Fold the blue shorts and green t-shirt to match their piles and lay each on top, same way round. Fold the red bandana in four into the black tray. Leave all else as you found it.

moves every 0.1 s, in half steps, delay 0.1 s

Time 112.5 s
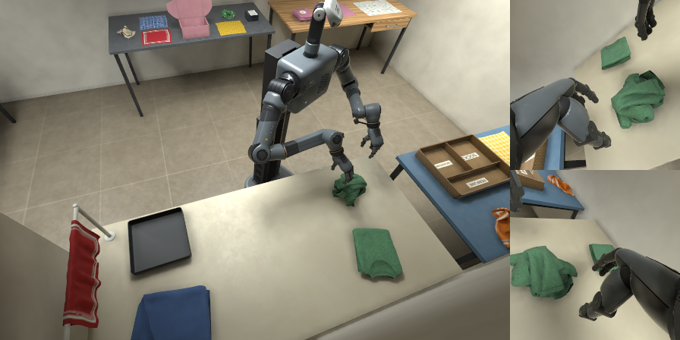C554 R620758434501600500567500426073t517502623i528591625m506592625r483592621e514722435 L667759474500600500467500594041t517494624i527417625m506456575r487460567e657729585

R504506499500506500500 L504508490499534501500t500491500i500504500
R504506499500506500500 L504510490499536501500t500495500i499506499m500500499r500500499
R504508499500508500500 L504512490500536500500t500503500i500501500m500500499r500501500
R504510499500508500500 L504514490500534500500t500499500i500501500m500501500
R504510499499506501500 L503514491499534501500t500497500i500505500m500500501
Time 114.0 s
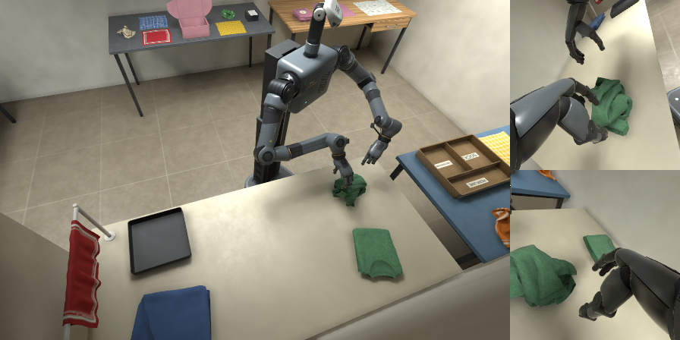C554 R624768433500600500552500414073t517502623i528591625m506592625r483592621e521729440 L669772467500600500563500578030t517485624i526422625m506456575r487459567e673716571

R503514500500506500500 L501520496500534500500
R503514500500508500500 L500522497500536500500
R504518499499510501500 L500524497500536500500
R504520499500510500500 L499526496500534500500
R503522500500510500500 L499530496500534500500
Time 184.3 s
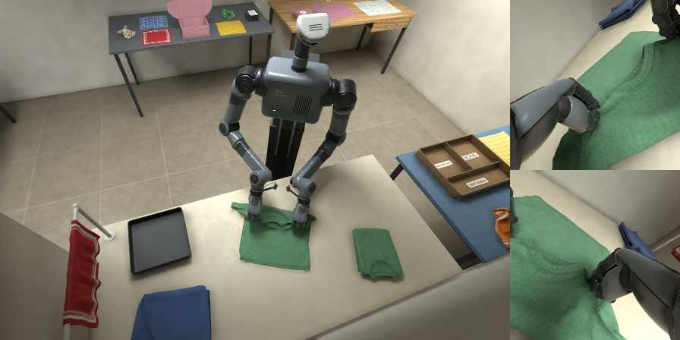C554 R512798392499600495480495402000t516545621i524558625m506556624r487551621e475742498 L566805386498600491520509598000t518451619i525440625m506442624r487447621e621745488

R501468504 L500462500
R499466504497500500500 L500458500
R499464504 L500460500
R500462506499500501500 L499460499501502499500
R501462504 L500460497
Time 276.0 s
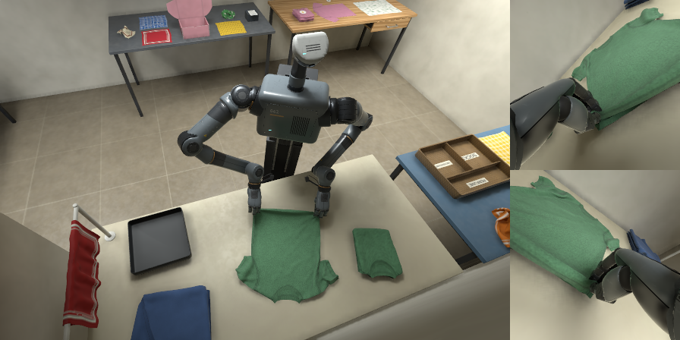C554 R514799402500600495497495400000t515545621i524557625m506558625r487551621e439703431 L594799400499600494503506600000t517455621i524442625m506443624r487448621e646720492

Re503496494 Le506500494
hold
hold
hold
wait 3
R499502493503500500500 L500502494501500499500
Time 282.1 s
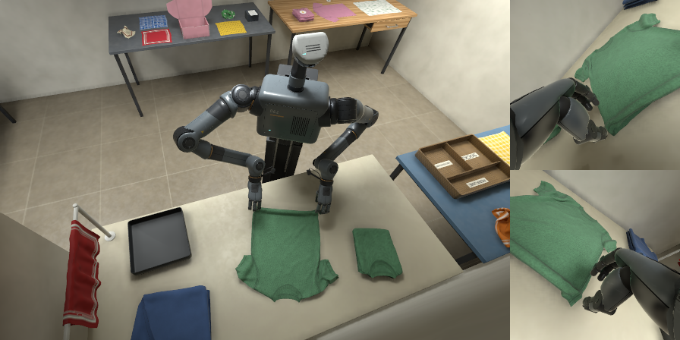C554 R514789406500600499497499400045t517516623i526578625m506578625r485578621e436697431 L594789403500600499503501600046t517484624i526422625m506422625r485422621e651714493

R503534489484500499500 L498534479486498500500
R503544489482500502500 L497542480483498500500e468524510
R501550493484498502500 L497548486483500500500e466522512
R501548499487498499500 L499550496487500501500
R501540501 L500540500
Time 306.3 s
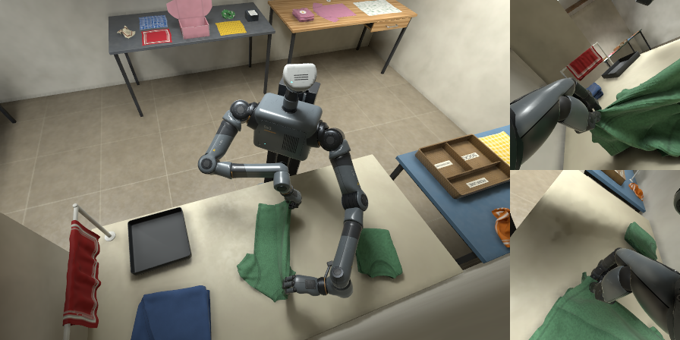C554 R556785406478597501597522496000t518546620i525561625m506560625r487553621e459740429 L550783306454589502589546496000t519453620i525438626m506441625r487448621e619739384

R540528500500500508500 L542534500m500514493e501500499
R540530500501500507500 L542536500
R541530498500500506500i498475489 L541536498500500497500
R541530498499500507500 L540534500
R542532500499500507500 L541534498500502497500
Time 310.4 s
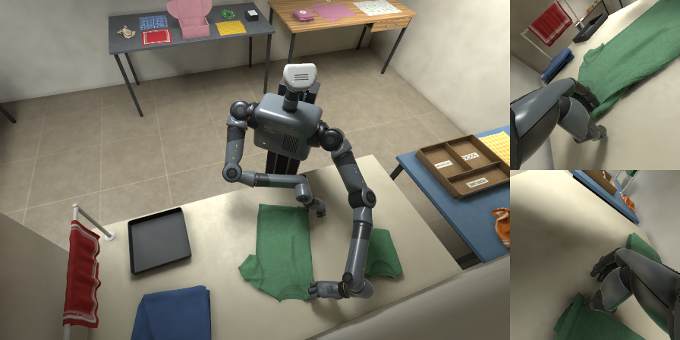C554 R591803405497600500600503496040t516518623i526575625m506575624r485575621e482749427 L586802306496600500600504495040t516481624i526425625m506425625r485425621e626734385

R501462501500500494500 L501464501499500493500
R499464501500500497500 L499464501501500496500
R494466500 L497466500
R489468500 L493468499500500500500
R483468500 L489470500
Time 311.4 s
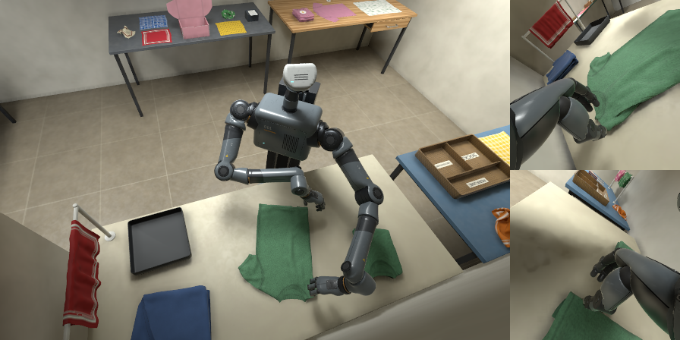C554 R584785405500600500600500496040t516518623i526575625m506575624r485575621e473744426 L580785306500600500600500495040t516481624i526425625m506425625r485425621e631729384

R490492499 L493494501
hold
hold
hold
B500500501
B500500507
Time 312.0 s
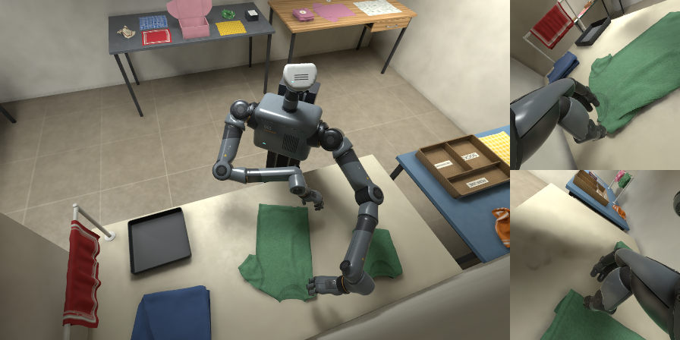C554 R583784405500600500600500496040t516518623i526575625m506575624r485575621e472744426 L579784306500600500600500495040t516481624i526425625m506425625r485425621e631729384

B500500517
R501500501 B500500530
L504500501 B500500542
B500500553
R503500503 L504498501500498500500 B500500560
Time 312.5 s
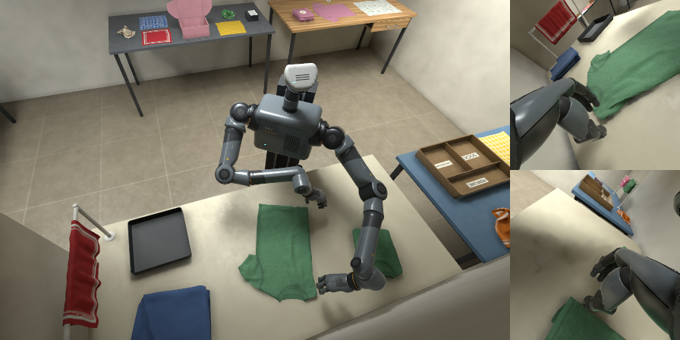C554 R590784409500600500600500506040t516518623i526575625m506575624r485575621e480744417 L597785310500600500600500505040t516481624i526425625m506425625r485425621e642729395

B500500566
B500500572
B500500576
L501500501 B500500577
B500500576
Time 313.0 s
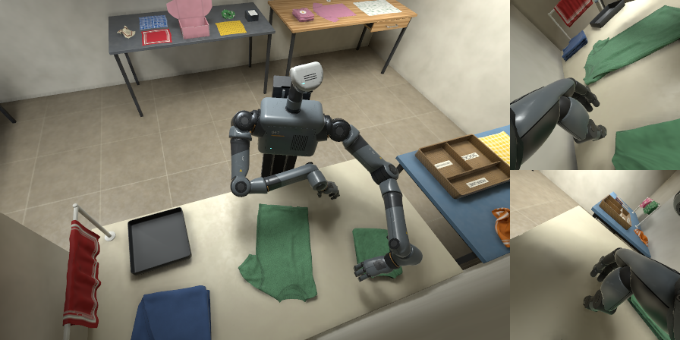C554 R608785422500600500595500532040t516518623i526575625m506575624r485575621e500744400 L642784328500600500595500533040t516481624i526425625m506425625r485425621e662729424

B500500573
B500500568
B500500562
B500500554
L499500499 B500500544
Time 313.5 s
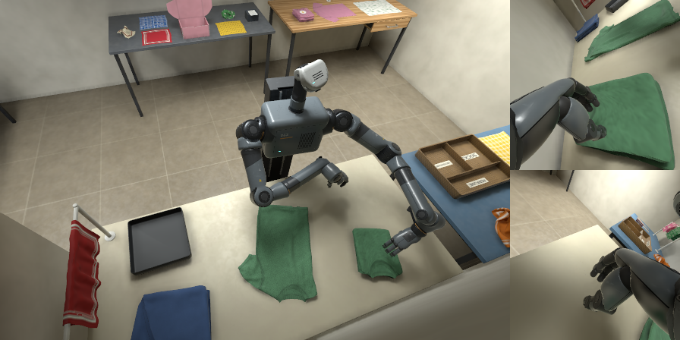C554 R622785439500600500583500556040t516518623i526575625m506575624r485575621e522744390 L678784358500600500583500556040t516481624i526425625m506425625r485425621e673729454

L497500497 B500500532
B500500521
L497498497 B500500509
R499500496 L496498496
hold
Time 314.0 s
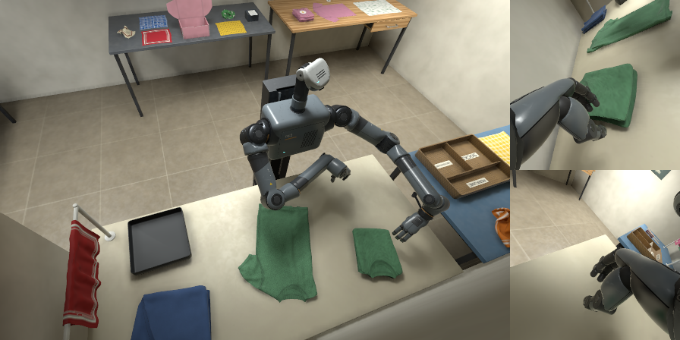C554 R626785446500600500578500563040t516518623i526575625m506575624r485575621e529744388 L689784369500600500577500563040t516481624i526425625m506425625r485425621e675729462

hold
L501500501500502500500
hold
hold
hold
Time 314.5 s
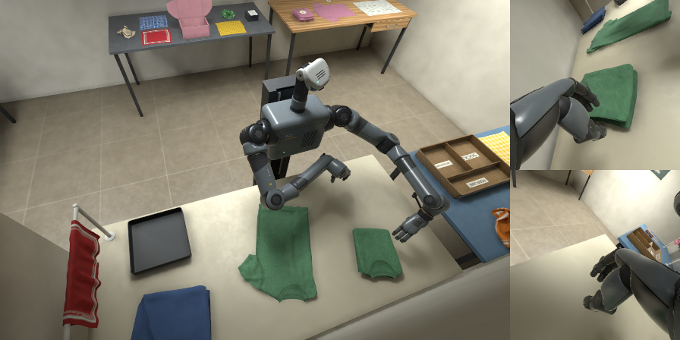C554 R625785445500600500578500563040t516518623i526575625m506575624r485575621e529744388 L689784369500600500578500563040t516481624i526425625m506425625r485425621e675729462

R489500483500502500500 L487498501500502500500
R477500466500506500500 L475498503500504500500
R464500448500508500500 L463496506500506500500
R457498435500508500500 L456496507500506500500
R456498431500510500500 L452496509500508500500
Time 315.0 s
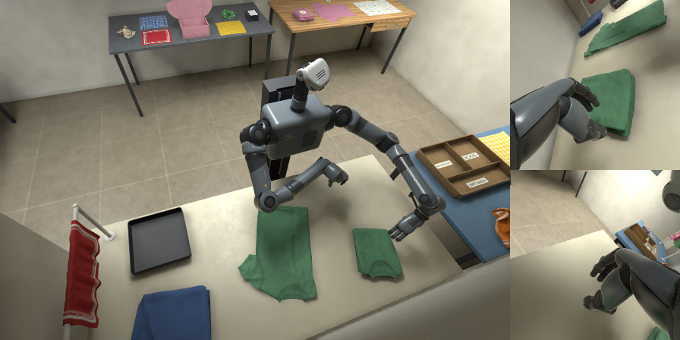C554 R618784434500600500581500559040t516518623i526575625m506575624r485575621e518743384 L681784370501600500580500559040t516481624i526425625m506425625r485425621e675729465

R454500432500510500500 L451496510500508500500
R454500432501510501500 L451498513501508501500
R453500434501510501500 L451498513500508503500
R453500434500510500500 L451498513499508501500
R452500432499510501500 L449496514500508500500
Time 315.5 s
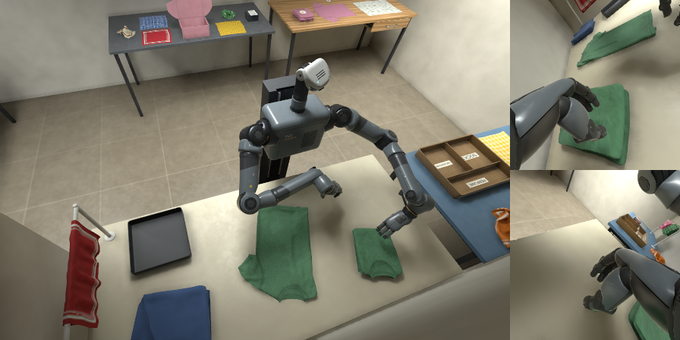C554 R605784415501600500586499550040t516518623i526575625m506575624r485575621e498739381 L667783373500600500585500553040t516481624i526425625m506425625r485425621e676731470

R450498434499510501500 L448498516500508500500
R452498435500510500500 L449500517500510500500
R449500435501510501500 L449500520501510501500
R449500435501510501500 L449500520501510501500
R449498435500510500500 L451500522500510500500e503496514
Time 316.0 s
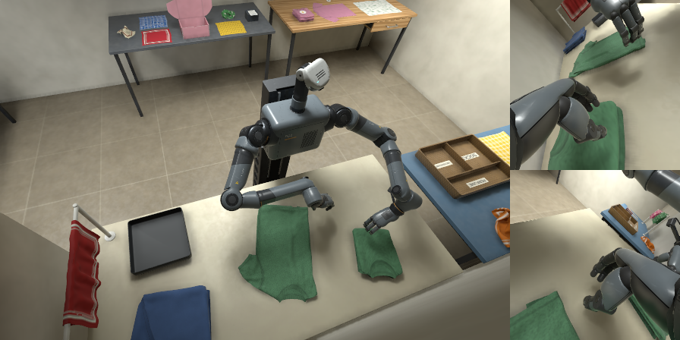C554 R591784397500600500591499542040t516518623i526575625m506575624r485575621e481732382 L653783378500600500589499545040t516481624i526425625m506425625r485425621e676732474

R447498437499510501500 L451500524499510501500e503496514
R446498438499510501500 L448500527500510503500e501500513
R447498437500510500500 L446498526501510501500
R447498437501510501500 L446498526500510500500
R447498437501510501500 L445500524500510500500
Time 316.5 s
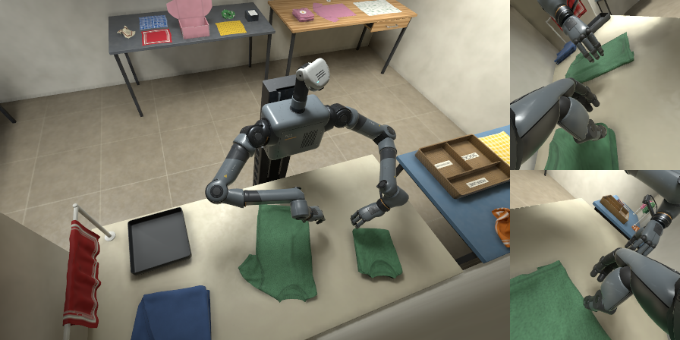C554 R576783379500600500594500533040t516518623i526575625m506575624r485575621e467724385 L639783385500600500593500536040t516481624i526425625m506425625r485425621e677731477

R449498435499510501500 L442500524500510500500
R450500437499510501500 L438500526501510501500
R450500437500510500500 L437500524500510500500
R452500435500510500500 L432498523500510500500
R450500434500510500500 L429498523500510500500
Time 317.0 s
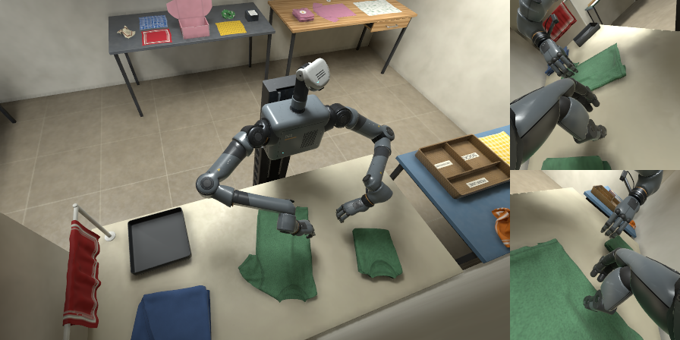C554 R562783361500600500597500523040t516518623i526575625m506575624r485575621e459718389 L621783392501600500596499527040t516481624i526425625m506425625r485425621e676733478

R450502434501510501500 L425500522499510501500
R450502434499510501500 L421502523499510501500
R452502432499510501500 L418502523501510501500
R453502434500510500500 L415500523501510501500
R456504437500508500500 L415500520500510500500
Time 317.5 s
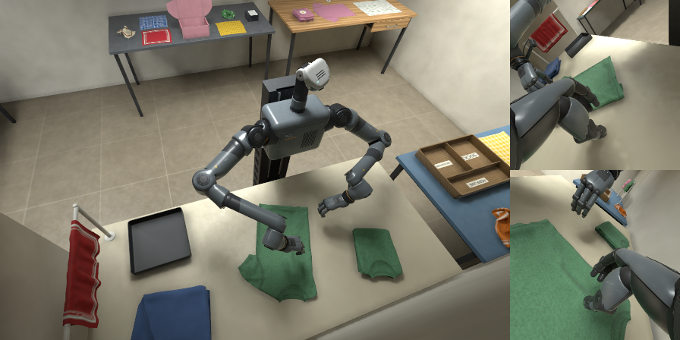C554 R548783343500600500599500514040t516518623i526575625m506575624r485575621e457716391 L599784398500600501598500518040t516481624i526425625m506425625r485425621e672739472

R460504438499508501500e506496494 L415502520500510500500
R466502441500510500500e508496491 L415502520499508501500
R471502446500510500500 L418502517499508501500
R476504451499508501500 L419502519500508500500
R477504452499506501500 L419504516500508500500
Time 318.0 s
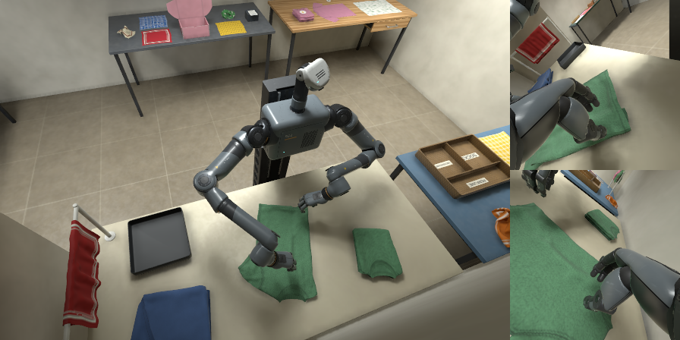C554 R539785327500600500600500506040t516518623i526575625m506575624r485575621e459717389 L576784403501600500600499509040t516481624i526425625m506425625r485425621e664747462

R479506453500504500500 L418506515499506501500
R481508456500504500500 L419506513499506501500
R483508455499504501500 L419506513500506500500
R486508458499504501500 L419508513500506500500
R488508460500504500500 L419510510499506501500
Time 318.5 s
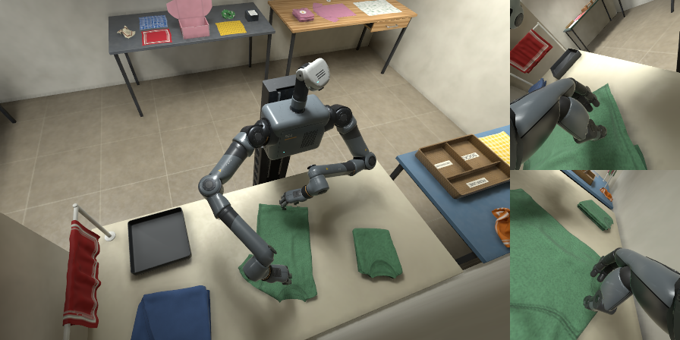C554 R534787315500600500600500502040t516518623i526575625m506575624r485575621e465720385 L553787406501600501600499503040t516481624i526425625m506425625r485425621e650754450

R488510463500506500500 L419510510499508501500
R491510466 L422510510
R496508473499504501500 L438508506499504501500
R500506483 L458504506499504501500
R500502492 L479502504
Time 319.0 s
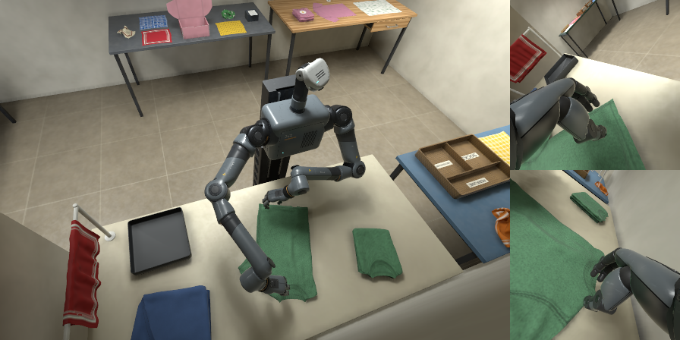C554 R532789307500600501600500498040t516518623i526575625m506575624r485575621e471722382 L534789408501600500600499498040t516481624i526425625m506425625r485425621e637758442

R501500499
hold
hold
R500510500 L501510501
R499524501 L503524503
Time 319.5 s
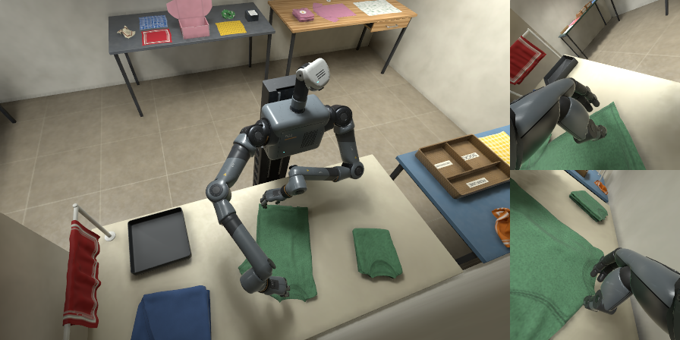C554 R532790306500600500600500498040t516518623i526575625m506575624r485575621e472723382 L534790408500600500600500498040t516481624i526425625m506425625r485425621e636758442

R500536503499500499500 L506536503501500501500
R501542501 L507544504
R500546503 L506546506
R500544503e514514497 L506544506
R500534503 L504536504
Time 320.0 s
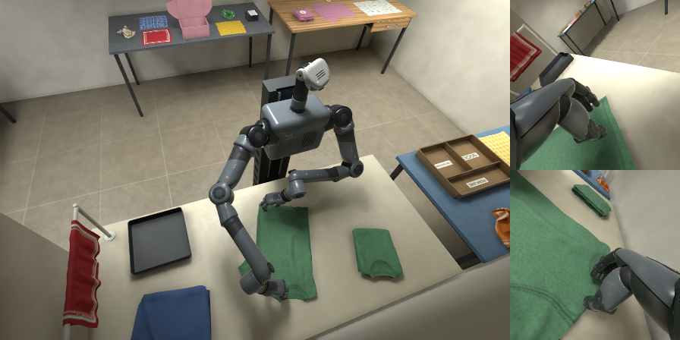C554 R532802307500600500600500498040t516518623i526575625m506575624r485575621e475727382 L535802409500600500600500498040t516481624i526425625m506425625r485425621e638760446

R501522501 L503524503
R500512500 L501512501
R500504500
hold
hold
hold
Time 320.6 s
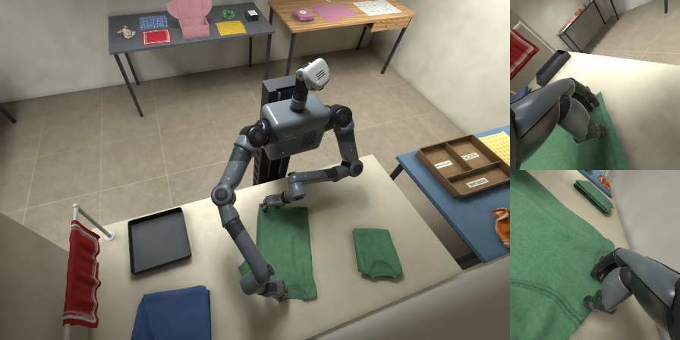C554 R532805307500600500600500498040t516518623i526575625m506575624r485575621e476729382 L536805410500600500600500498040t516481624i526425625m506425625r485425621e638761448

R500502500 L501502501
R500504500 L501506501
R500506500 L500506500
R500506500 L500506500
R500506500 L500506500
R500508500 L500506500
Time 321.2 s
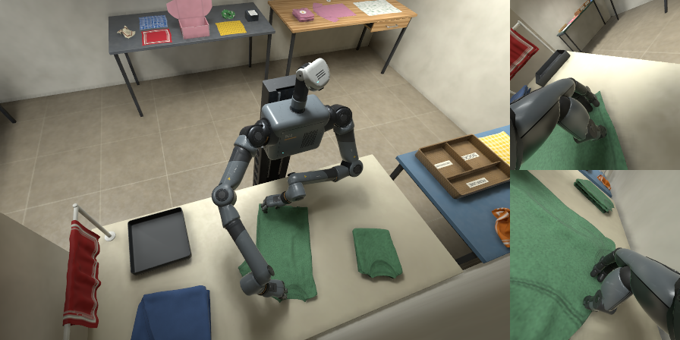C554 R532806307500600500600500498040t516518623i526575624m506575624r485575621e477729382 L536807410500600500600500498040t516481624i526425625m506425625r485425621e638761448

L500506500
R500508500t500503500i500498500m500498500r500498500 L501508499t501498500i500503500m500503500r500502500
R501508501t501508499i500497500m500499500r501494500 L504508499t501496500i500501500m500501500
R503508500t502518497i499491499m500496500 L507508499t501490498i500504499m500502499r501506500
R503510500t503530491i499484496m500492498 L508508500t502481496i499508498m500503499
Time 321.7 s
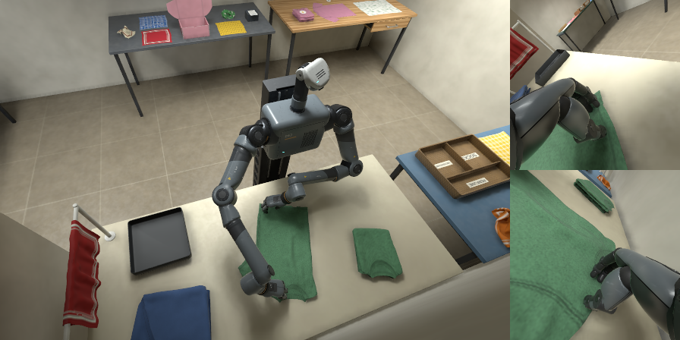C554 R533807307501600499600499498031t517525623i526572624m506573624r485571621e477730382 L536807410500600500600500498036t517479624i526426625m506426624r485428621e638761448

R504508501t504535487i498479494m500489497r500497500 L508506500t503472492i499514497m500507498
R503508500t503527488i499482494m500490497r500496500 L507504499t504465486i498519494m500510497
R504506499t502514495i499489497m500492499r501494500 L507504499t503472487i499518494m500511497r500503500
R506506500t501511496r500495500 L508504500t502482492i499514496m500509498r500505500
R507506501t501512495i499487497m500495500r500495500 L508504500m500507499r500505500
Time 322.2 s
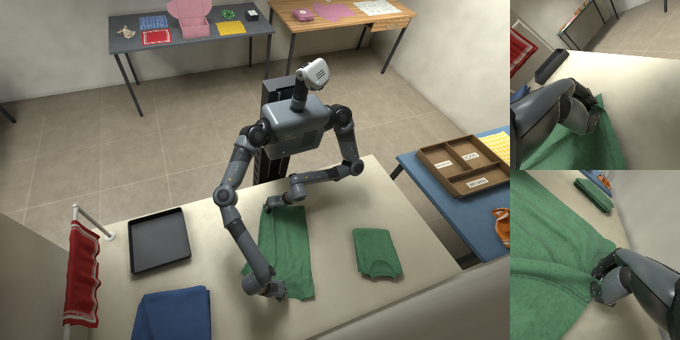C554 R534807307501600499600499498000t519546617i525560622m506561622r486564621e478730382 L538808410500600500600500498000t518452616i525438622m506436622r486433621e640761449

R507508501t501512495m500495499r500495500 L510504499t503484493i499516495m500508499r500505500
R506508500i499487496m500495499 L510506499t503482491i499518494m500509498r500504500
R506508500m500494499r500496500 L510508499t503483491r500504500
R506508500t502517492i499485494m500494498 L510508499t503481490i498520493m500509497r500503500
R507508501t503521489i499483493m500492497 L513508499t503479489i498521492m500510497r500503500
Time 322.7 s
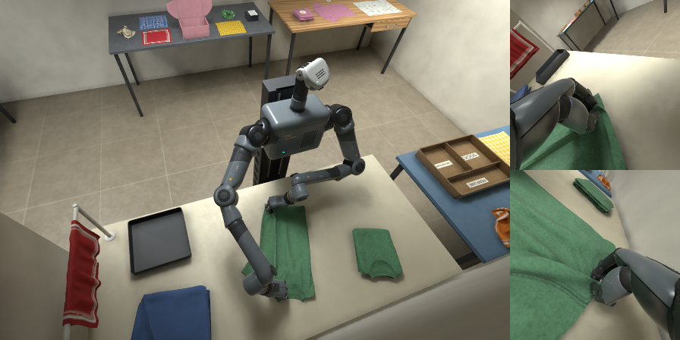C554 R535807307501600499600499498000t518545618i525558623m506558623r486558621e479730381 L540808410499600500600501498000t518452618i525438624m506438623r486440621e642760450

R507508501t504523488i499482493r500499500 L513508499m500510496
R506508500t504524487i498481492m500492497r500499500 L511508497t504478488i498522491m500511496r500502500
R506510500m500491497r500498500 L510508499t504478487r500502500
Rt504525487i498480492 Li498523491
R503508500t504525486m500491496r500498500 Lm500511496
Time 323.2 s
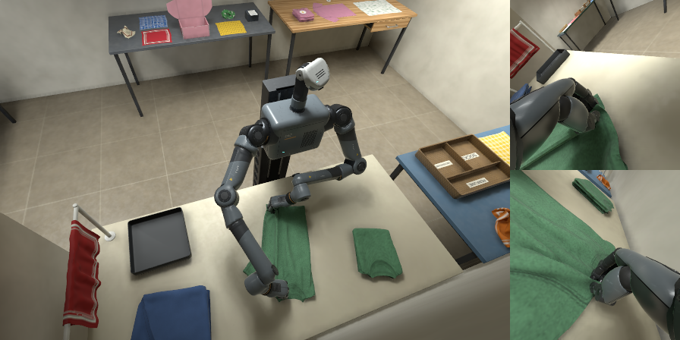C554 R537807307501600499600499498000t517546619i525558623m506557623r487556621e480730381 L542808410499600500600501498000t518452618i525438624m506438624r487443621e643760451

Ri498480491m500491496 L504508499t504477487r500501500
Rt505526485i498479490m500490496r500498500 Li498523490m500512495
L504508499t504476486i498524490r500501500
Lr500501500
Rt505527485r500499500
hold
R500508500i498478490m500490495 L504506499r500501500
R503496500501500499500 L506494500m500512495
R506482500501500496500 L507480499501500496500
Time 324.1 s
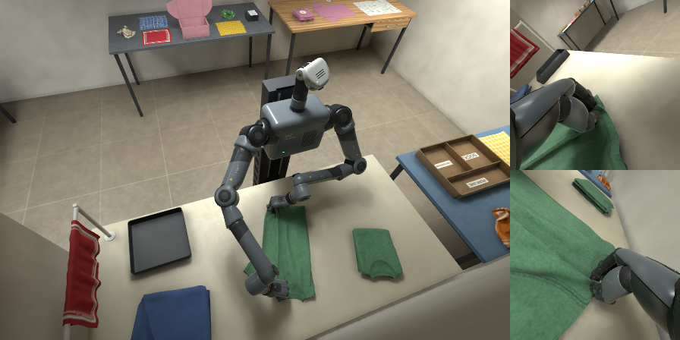C554 R537806307501600500600499498000t517546620i524558624m506557624r487553621e479730381 L542807410499600500600501498000t518452619i525438625m506439624r487445621e644760451

R511464497500500494500m500489495r500499500 L508466500500500494500
R516452498500500492500t505527484 L511456503500502494500
R523452500500500492500 L518458501500502494500
R527456498500500492500 L524464501500500494500t504475486
R534460497501500490500 L530466498
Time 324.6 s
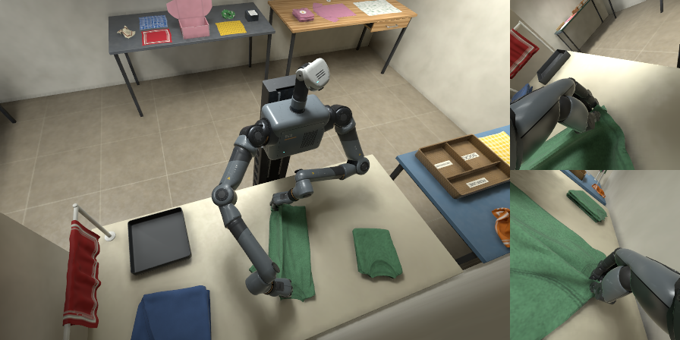C554 R542796307507600500600493498000t517546620i524558624m506557624r487552621e477727381 L546798410504600500600496497000t518452619i525438625m506440624r487445621e647756448

R538462498501500490500 L534470497500500497500
R541462501499500490500 L535472498500500494500t504475485i498525489m500512495r500501500
R541462501499500490500 L534472500500500494500
R540460500500500489500e507490493 L531472500501500496500
R538460498500500489500 L531472500501500496500
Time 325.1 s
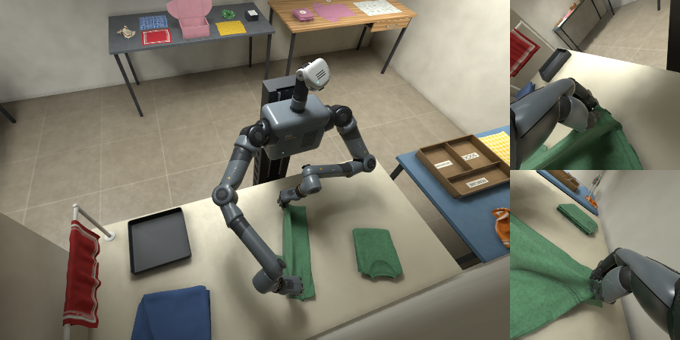C554 R553785306517599500599483498000t517546620i524558624m506557624r487552621e479726380 L555789410508600500600492498000t518451619i525438625m506440625r487446621e653751448

R537458500500500489500 L530472498i498526489
R538458501500500486500 L530472498500500497500
R538464501500500486500 L530474498500500497500
R540470500500500489500 L528478500501500496500
R544480498500500486500 L527484498500500494500
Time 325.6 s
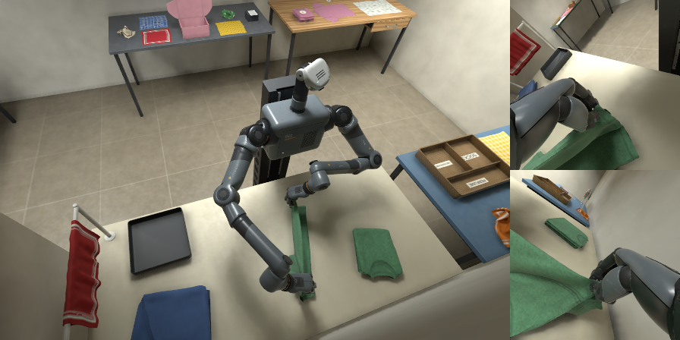C554 R564774306528596500596472498000t517546620i524558624m506557624r487552621e481725378 L564781409510599500599490498000t518452619i525438625m506440625r487446621e659746449

R547488498498500482500 L525488497500500494500
R540494500500500483500 L520492500500500494500
R525498500500502489500 L513496499500500494500
R511500500500502494500 L506498500
R504500501
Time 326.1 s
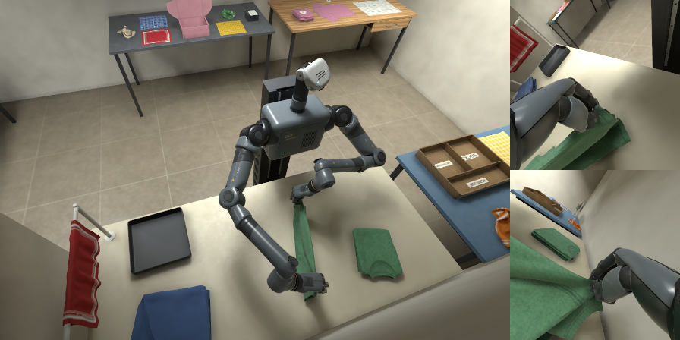C554 R574771306540592499592460498000t517546620i524558624m506557624r487552621e485728378 L569779409515599500599485498000t518452619i525438625m506440625r487446621e661744450

hold
hold
hold
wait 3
R500486500499498496500 L499496501
R499470501499498493500e489490500 L499492501499500501500
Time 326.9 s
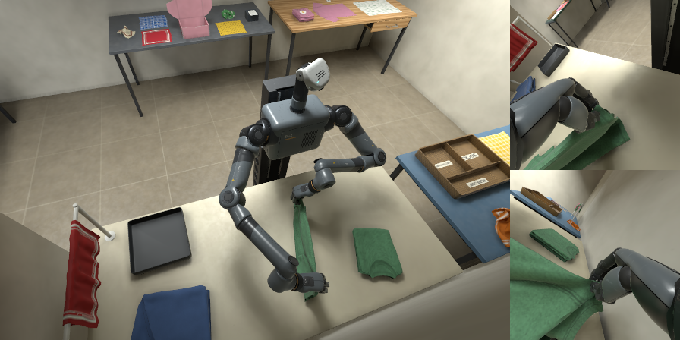C554 R574771306541591499591459498000t517546620i524558624m506557624r487552621e485728378 L569779409515599500599485498000t518452619i525438625m506440625r487446621e661744449

R499464501500500492500 L499490501
R499468501500500492500 L499492501500500503500
R500482503500500494500
R500494500500500497500
hold
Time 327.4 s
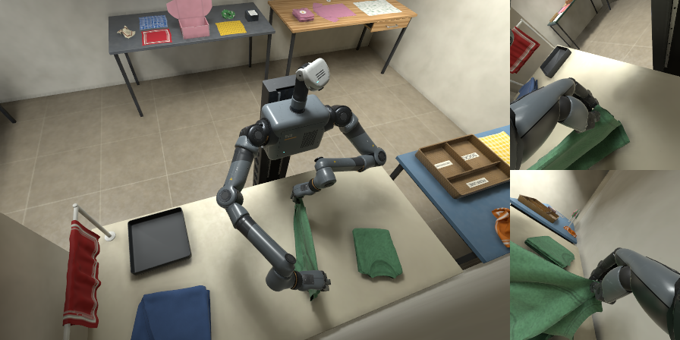C554 R574764306547588499588453498000t517546620i524558624m506557624r487552621e483727378 L569777409513599500599487498000t518452619i525438625m506440625r487446621e661743450

hold
hold
hold
hold
hold
R489504500 L496502501500500497500
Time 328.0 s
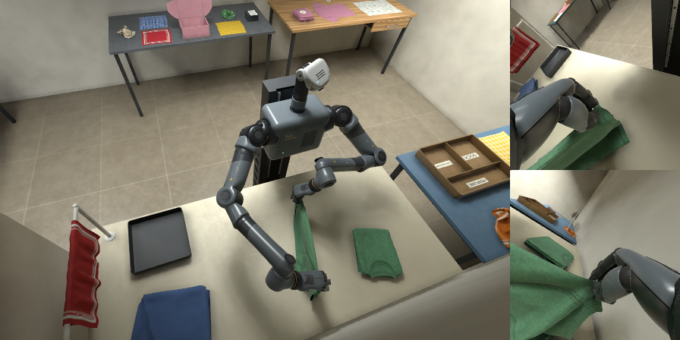C554 R574764306547588499588453499000t517546620i524558624m506557624r487552621e483727378 L569777409513599500599487498000t518452619i525438625m506440625r487446621e661743450

R475510500 L490506501
R463516500 L483510503500500497500
R455522500 L477514503500502494500
R455528500 L476518502499500493500
R458530500 L473520502499500493500
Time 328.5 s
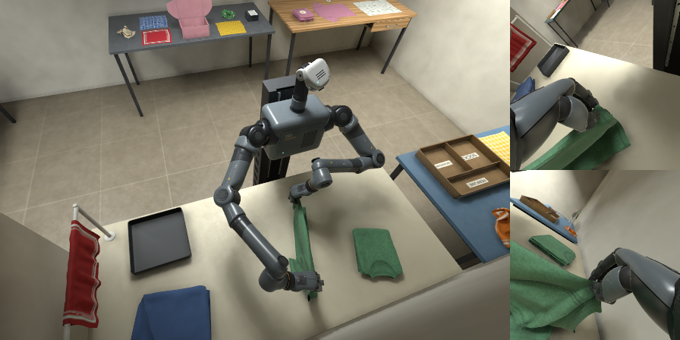C554 R565768306547588499588453498000t517546620i524558624m506557624r487552621e478729381 L565780409517598500598483497000t518452619i525438625m506440625r487446621e657745446

R460532500 L472524503500500494500
R462536502 L472528503500500494500
R463538500e493506507 L470528502499500493500
R463540500 L469530500499500493500r500501500
R463538500 L467528502500500494500
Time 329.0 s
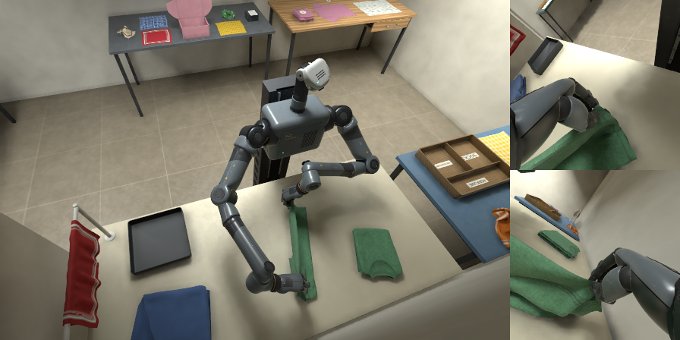C554 R555778306547588499588453498000t517546620i524558624m506557624r487552621e476732384 L557787410524597499597476498000t518452619i525438625m506440624r487446621e649748440

R463538500 L469526503500500494500
R465538502 L467526502499500493500t504474484m500512494
R466536500500500503500 L466526503499500493500
R466538500 L466524503500500494500
R466538500 L465524502500500494500
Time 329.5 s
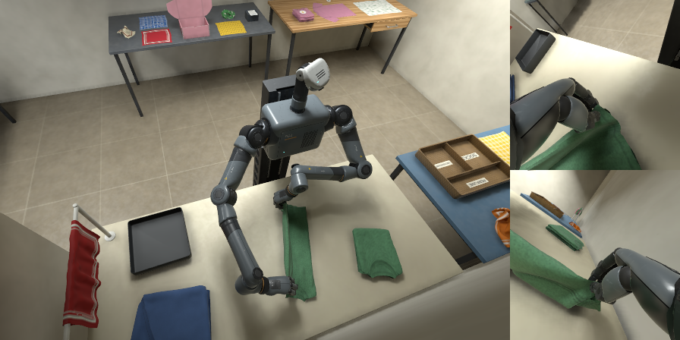C554 R544789306546589499589454499000t517546620i524558624m506557624r487552621e476735385 L548795410530595499595470498000t518452619i525438625m506440624r487447621e639751435

R466540500 L465526502500502494500
R466538500500500503500 L465526502499502493500
R467538499 L465526502
R469538497500500503500 L467526502499500496500
R477532500500500503500 L476522502499500496500
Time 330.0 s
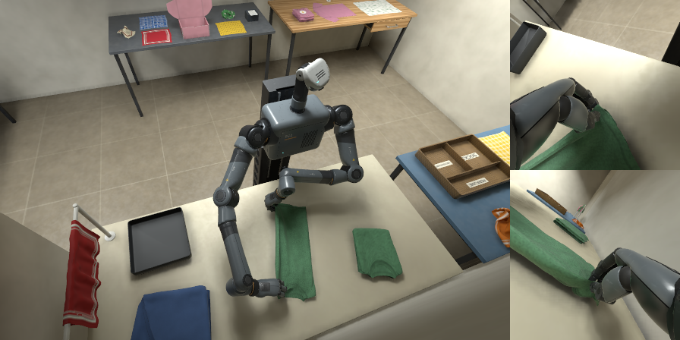C554 R535800306545589499589455498000t517546620i524558624m506557624r487552621e480737385 L539802410536593499593464497000t518452619i525438625m506441624r487447621e628753431

R484522502 L483516503
R493510501 L490508501500500500500
hold
hold
hold
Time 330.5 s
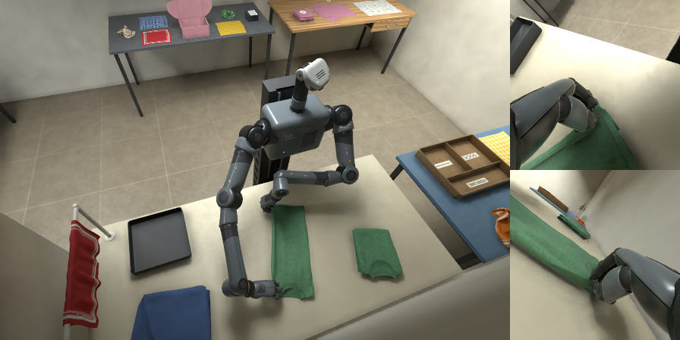C554 R532804307544590499590456498000t517546620i524558624m506557624r487552621e482738384 L536805410538593499593462497000t518452619i525438625m506441624r487447621e625753431

hold
R499500499
hold
R499498499
hold
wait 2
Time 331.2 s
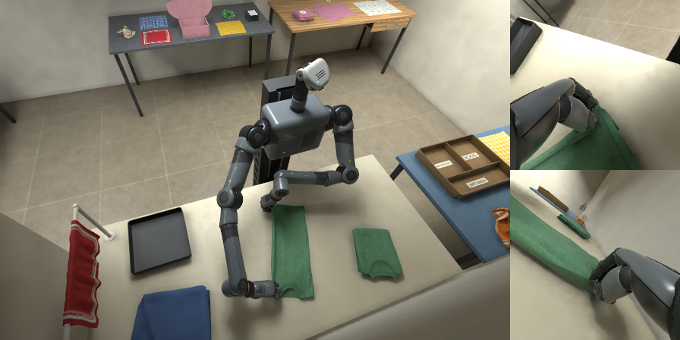C554 R532804306544590499590456498000t517546620i524558624m506557624r487552621e482737384 L536805410538593499593462497000t518452619i525438625m506441624r487447621e625753431

R500500500500500503500t504524487i498480491m500491496r500501500 L500500500500500503500t504477487i498523490m500511495r500499500
R500500500500500508500t502509496i499490496m500498498r499506500 L499500501500500506500t501493496i499513495m500504497r499494500
R499498501500500511500t500490502i500503499m500506500r499508500 L497498500500498508500t499512503i500501499m500497500r499492500
R497498503500500514500t500483504i501507501m500508501r499508500e479488502 L494498500500498511500t499519504i500497499m500495500r499489500
R496498501500500514500t500480504i501508501m500508501r499509500 L496498501500500511500t499521504i500495500m500494501
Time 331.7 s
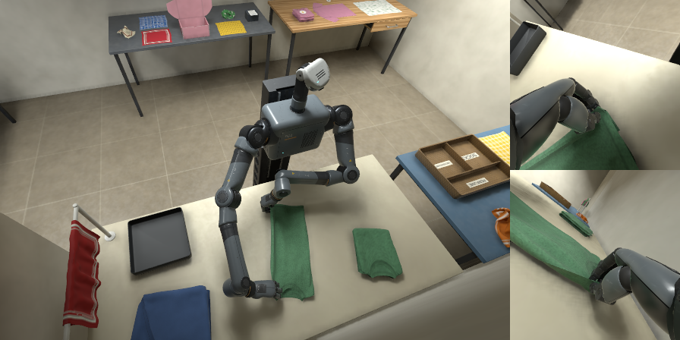C554 R531804306536593499593464498004t517539621i525560624m506561624r486559621e479736384 L535805410532595499595468498005t517460622i525439624m506438624r486439621e627754433

R496498501500500514500 L496498501500500511500
R496500501500500514500t500495500i500502500m500501500 L494500500501500513500t500505500i500498500m500499500
R496500501500500514500m500501500r500502500 L494500500501500513500t500501500i500498500m500499500r500498500
R496498501500500514500t500495500i501506500m500506500r499507500 L494500500500500511500t500505500i501493500m500493500r499493500
R496498501500500511500t500491500i501509500m500510500r499510500 L494500500500500511500t500509500i501491500m500490500r499490500
